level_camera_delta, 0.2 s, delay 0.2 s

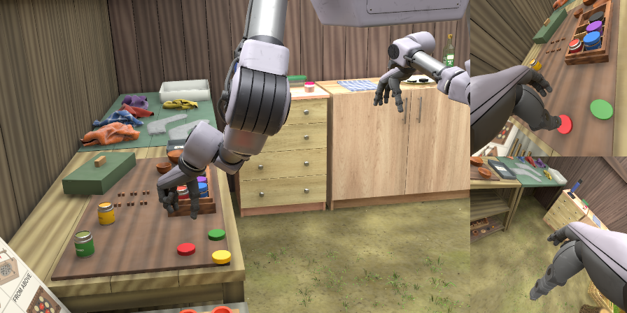R 479 356 1540, 0 100 0, -32 0 95, 96, tips 15 -12 123, 26 105 124, 5 106 125, -16 106 122, -40 102 103. L -152 491 1091, 0 100 0, 77 0 -64, 55, tips 15 -12 124, 24 -82 125, 5 -81 126, -11 -40 66, -27 -37 60. Base. Camera 600, -2 31 95, 100 5 0

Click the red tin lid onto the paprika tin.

R500500501500500500500t500500500 L504540471500500500501t500500500i500500500m500500500r500500500l500500500
